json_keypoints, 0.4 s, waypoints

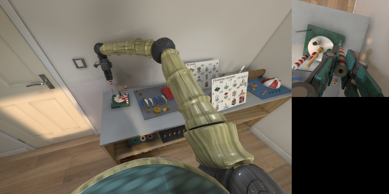R 938 10 1038, -1 -1 -100, 99 -17 0, 15. Base. Head -21 42. Camera 129 -29 1489, 69 -26 -68, -35 -94 0
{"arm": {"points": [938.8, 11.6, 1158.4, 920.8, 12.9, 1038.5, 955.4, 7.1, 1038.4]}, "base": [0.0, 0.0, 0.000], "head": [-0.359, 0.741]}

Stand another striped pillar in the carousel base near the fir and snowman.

{"arm": {"points": [938.8, 31.4, 1143.5, 923.5, 32.4, 1023.5, 952.8, 27.2, 1023.5]}}
